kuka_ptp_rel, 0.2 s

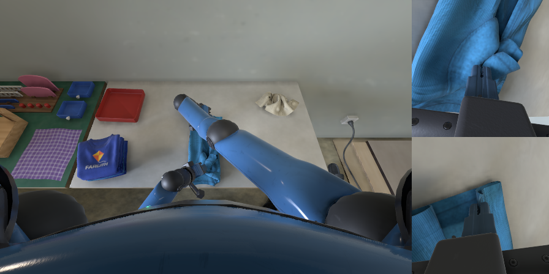R joints -33 51 20 -36 -88 46, 602 -30 24, 12 -61 -78, -14 -79 60, 2. L joints -35 -28 125 8 -57 56, 330 13 34, 46 -45 -77, 24 -77 59, 2. Torso joints 658. Base. Camera 95 1 785, 47 0 -88, 1 -100 0

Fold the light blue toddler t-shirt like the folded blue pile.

R: PTP_REL {A1 -0.10, A2 3.03, A3 -6.47, A4 -0.06, A5 2.69, A6 2.67}
R: GRIP(0.0)
L: PTP_REL {A1 -0.01, A2 0.10, A3 -0.11, A4 0.00, A5 -0.01, A6 0.02}
L: GRIP(0.0)
